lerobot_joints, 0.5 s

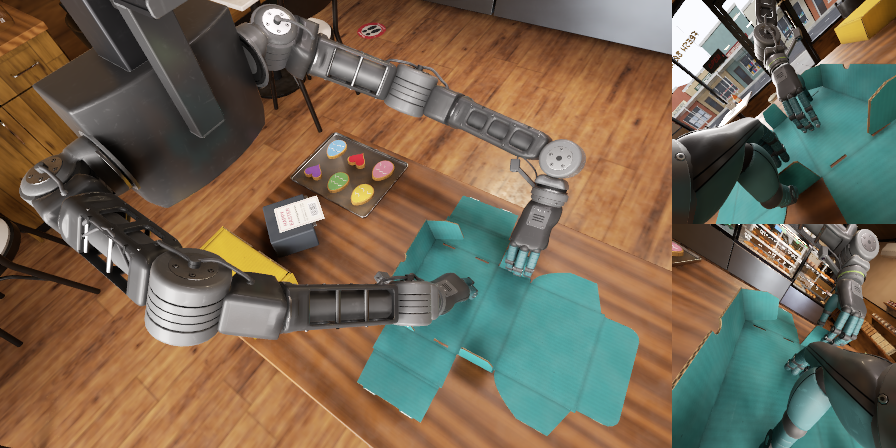R joints 93 3 -130 66 -35 23 133, 578 92 16, 1 2 -100, 26 96 2, 96, tips 15 -13 123, 21 106 124, 4 107 125, -13 107 122. L joints 55 32 -42 51 94 -77 -84, 661 253 62, 12 -13 -98, -9 99 -14, 35, tips 15 -21 124, 21 -71 125, 4 -71 125, -12 -72 122. Torso joints 324. Base. Camera 698 -239 839, -45 36 -82, 77 63 -14
{"right_j1.pos": 93.2, "right_j2.pos": 2.9, "right_j3.pos": -130.2, "right_j4.pos": 65.6, "right_j5.pos": -35.2, "right_j6.pos": 22.7, "right_j7.pos": 133.4, "right_grip.pos": 100, "right_thumb_x.pos": 14.8, "right_thumb_y.pos": -12.6, "right_thumb_z.pos": 122.6, "right_index_x.pos": 21.1, "right_index_y.pos": 105.9, "right_index_z.pos": 124.1, "right_middle_x.pos": 4.1, "right_middle_y.pos": 106.7, "right_middle_z.pos": 125.3, "right_ring_x.pos": -12.6, "right_ring_y.pos": 107.1, "right_ring_z.pos": 121.9, "left_j1.pos": 55.3, "left_j2.pos": 31.7, "left_j3.pos": -42.2, "left_j4.pos": 51.5, "left_j5.pos": 94.4, "left_j6.pos": -77.1, "left_j7.pos": -84.2, "left_grip.pos": 36, "left_thumb_x.pos": 14.9, "left_thumb_y.pos": -21.5, "left_thumb_z.pos": 124.2, "left_index_x.pos": 20.9, "left_index_y.pos": -71.2, "left_index_z.pos": 125.4, "left_middle_x.pos": 4.2, "left_middle_y.pos": -71.3, "left_middle_z.pos": 125.5, "left_ring_x.pos": -12.4, "left_ring_y.pos": -72.0, "left_ring_z.pos": 121.8, "t1.pos": 324.4, "forward.pos": 0.0, "left.pos": 0.0, "turn_left.pos": 0.0}

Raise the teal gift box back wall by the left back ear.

{"right_j1.pos": 93.0, "right_j2.pos": 0.5, "right_j3.pos": -132.6, "right_j4.pos": 63.5, "right_j5.pos": -35.2, "right_j6.pos": 24.6, "right_j7.pos": 135.6, "right_grip.pos": 100, "right_thumb_x.pos": 14.8, "right_thumb_y.pos": -12.6, "right_thumb_z.pos": 122.6, "right_index_x.pos": 21.1, "right_index_y.pos": 106.2, "right_index_z.pos": 123.9, "right_middle_x.pos": 0.9, "right_middle_y.pos": 104.7, "right_middle_z.pos": 127.4, "right_ring_x.pos": -12.5, "right_ring_y.pos": 106.3, "right_ring_z.pos": 121.3, "left_j1.pos": 55.1, "left_j2.pos": 32.0, "left_j3.pos": -42.2, "left_j4.pos": 52.0, "left_j5.pos": 94.5, "left_j6.pos": -77.1, "left_j7.pos": -84.0, "left_grip.pos": 20, "left_thumb_x.pos": 15.2, "left_thumb_y.pos": -28.4, "left_thumb_z.pos": 124.2, "left_index_x.pos": 20.9, "left_index_y.pos": -61.6, "left_index_z.pos": 125.4, "left_middle_x.pos": 4.2, "left_middle_y.pos": -61.6, "left_middle_z.pos": 125.5, "left_ring_x.pos": -12.4, "left_ring_y.pos": -62.3, "left_ring_z.pos": 121.8, "t1.pos": 323.5, "forward.pos": 0.0, "left.pos": 0.0, "turn_left.pos": 0.0}
